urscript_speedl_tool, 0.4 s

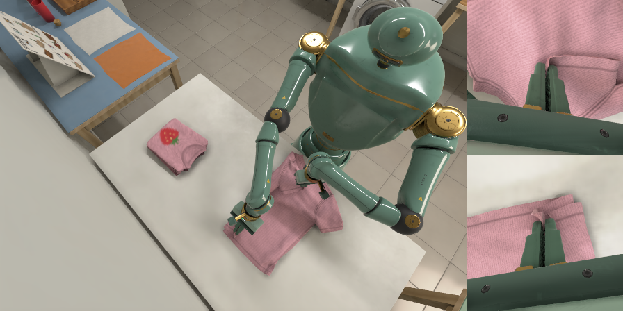R -4 913 102, -35 86 -36, -71 0 71, 3. L 274 916 286, -1 100 0, -100 -1 -9, 3. Base. Camera 948, -2 91 42, 100 2 0

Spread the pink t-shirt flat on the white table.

speedl(in_tool([-0.002, 0.008, 0.004, 0.00, 0.00, 0.00]), a=5) # right
rq_move(252) # right
speedl(in_tool([-0.005, 0.005, 0.003, 0.00, 0.00, 0.00]), a=5) # left
rq_move(255) # left
set_base([0.000, 0.000, 0.000])
